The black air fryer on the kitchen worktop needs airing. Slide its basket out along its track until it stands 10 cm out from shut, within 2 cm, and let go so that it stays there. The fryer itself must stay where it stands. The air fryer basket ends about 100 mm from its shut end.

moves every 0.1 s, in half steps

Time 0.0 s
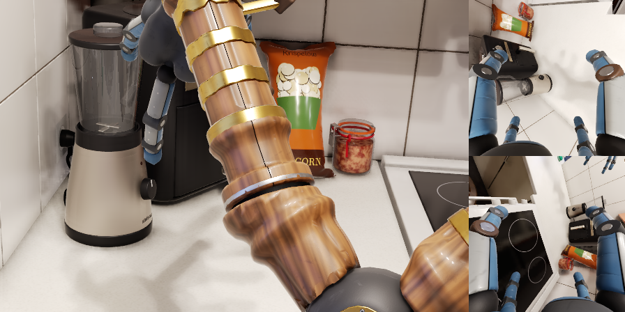C520 R661585565417554485465471589195t500390679i609500679m500609679r391500679e771592496 L491564496507572569587530461195t500610679i610500679m500390679r390500679e530583383

R502498499 L502498499t500499500i499500500m500501500r501500500
L506502505501498502500t500494500i494500500m500506500r506500500
L514506515501496502500t500488500i488500500m500512500r512500500
L523512530501492504500t500489500i488500500m500511500r511500500
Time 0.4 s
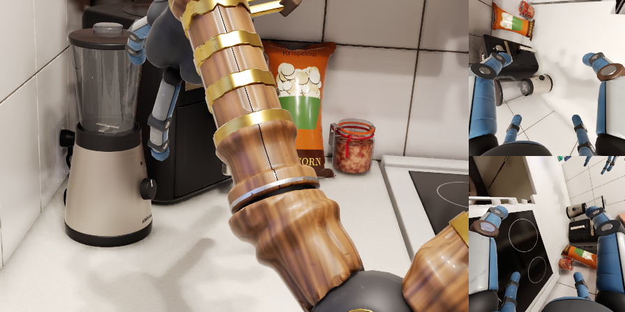C520 R661585565417554485465471589195t500390679i609500679m500609679r391500679e771592497 L493565498504572569588530463180t500600679i600500679m500400679r400500679e531584384

L532518546502488506500t500492500i489500500m500511500r511500500
L541526557503484508500t500495500i489500500m500511500r511500500
L548528567504482509500t500495500i489500500m500511500r511500500
L551532574503480510500t500494500i489500500m500511500r511500500e533530538
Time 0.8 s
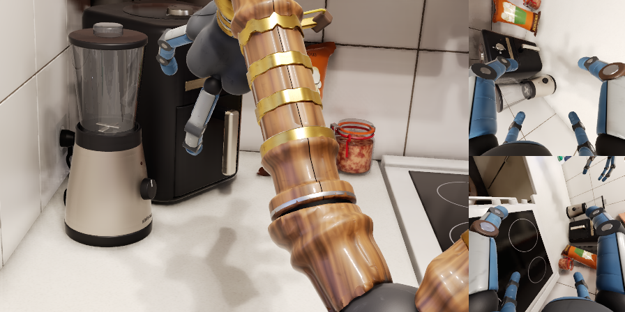C520 R661585565417554485465471589195t500390679i609500679m500609679r391500679e771592497 L501572513492570570590536474159t500592679i586500679m500413679r413500679e537591391

L551534582503478510500t500493500i489500500m500511500r511500500e531526542
L551536584504478512500t500492500i489500500m500511500r511500500e534526549
L549538586506478511500t500491500i489500500m500511500r511500500e537524552
L548536587506478511500t500491500i488500500m500512500r512500500e534520555
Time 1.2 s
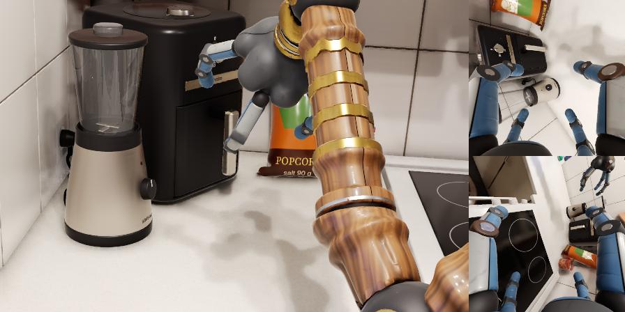C520 R661585565417554485465471589195t500390679i609500679m500609679r391500679e771592497 L512580532475568569590543490135t500581679i573500679m500427679r427500679e544596401

L545538586504480512500t500491500i488500500m500512500r512500500e529514558
L542540589504480512500t500491500i488500500m500512500r512500500e526508561
L537538590506478511500t500491500i488500500m500512500r512500500e523502563
L533540590506478511500t500489500i488500500m500512500r512500500e518496567
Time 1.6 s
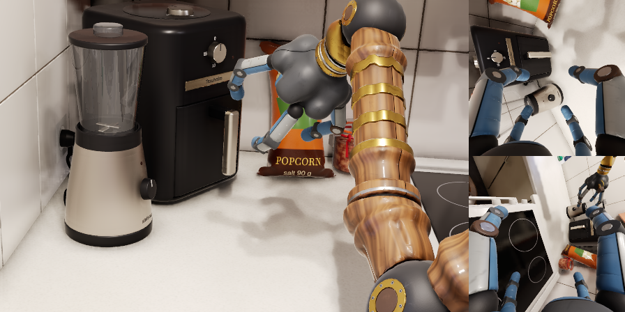C520 R661585565417554485465471589195t500390679i609500679m500609679r391500679e771592497 L520589552459564566587550505108t500569679i558500679m500442679r442500679e550597415

L529540591506480511500t500488500i488500500m500512500r512500500e516490571
R499498496 L521540592503482510500t500488500i494500500m500506500r506500500e514482575
L513540590503482510500t500487500i495500500m500505500r505500500e511476577
L499538586504482509500t500495500i498500500m500502500e508472577
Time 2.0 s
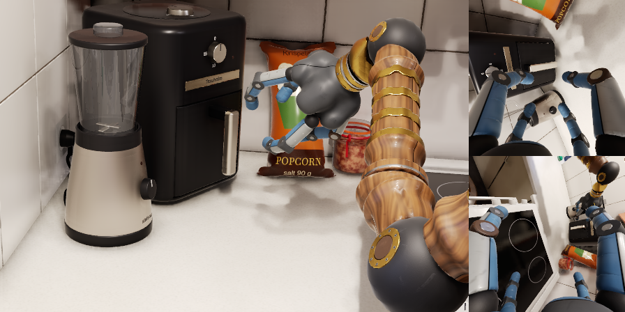C520 R661585565417554485465471589195t500390679i609500679m500609679r391500679e771592496 L523598573446559560581556518083t500553679i549500679m500451679r451500679e552593431

L489536578506484508500t500492498i486500496m500515496r515500496e507468572
L481528567505488506500t500496500i499500500m500501500r501500500
L474522555503490508500t500494499i495500499m500505499r505500499
L472516539502492506500t500499501i506500502m500494502r494500502
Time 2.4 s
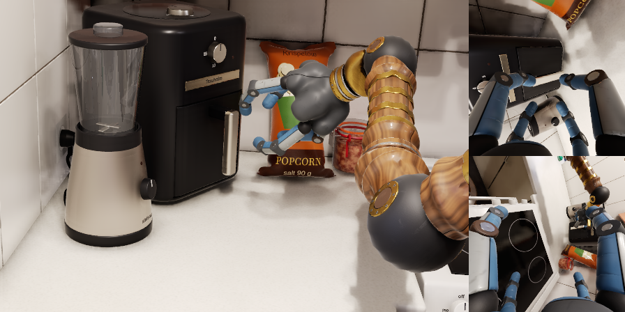C520 R661585565417554485465471589195t500390679i609500679m500609679r391500679e771592496 L519604588437555555576559527071t500547678i543500678m500457678r457500678e554587446

L474510525502496503500i504500501m500496501
L481504512503498500500
Lr498500500
hold
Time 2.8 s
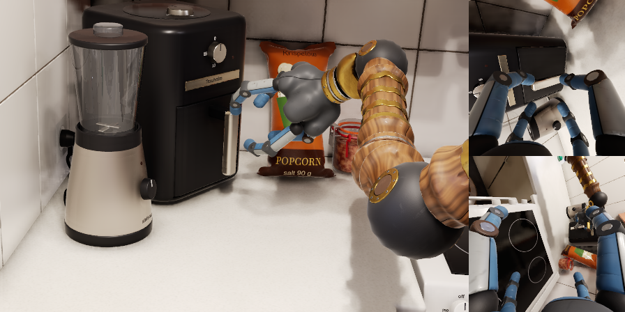C520 R661585565417554485465471589195t500390679i609500679m500609679r391500679e771592496 L516605591436554554575559529076t500548679i547500679m500453679r453500679e554584449

hold
hold
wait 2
L498498494
hold
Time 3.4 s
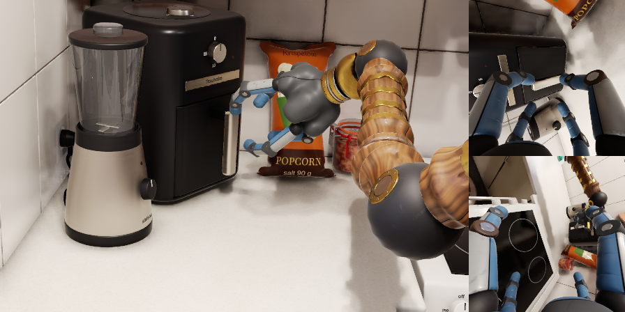C520 R661585565417554485465471589195t500390679i609500679m500609679r391500679e771592496 L516606591436554555575559529076t500548679i547500679m500453679r453500679e554585449

hold
hold
L486502508
L470508520
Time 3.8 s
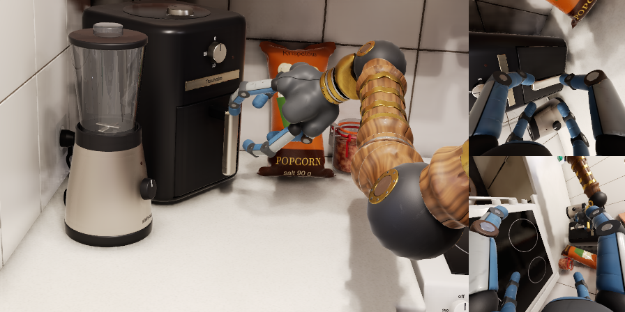C520 R661585565417554485465471589195t500390679i609500679m500609679r391500679e771592496 L514606591436554555575559529076t500548679i547500679m500453679r453500679e554584450

L459514526e489470528
L457514530500500500500e490466533
L462512529e494468532
L471508522
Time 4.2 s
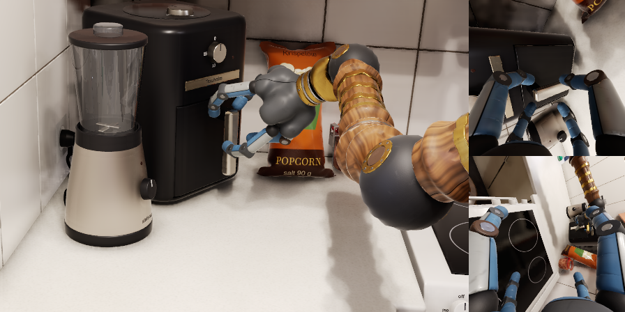C520 R661585565417554485465471589195t500390679i609500679m500609679r391500679e771592496 L505610598435554554575560530076t500548679i547500679m500453679r453500679e552578456

L484502509
hold
hold
hold
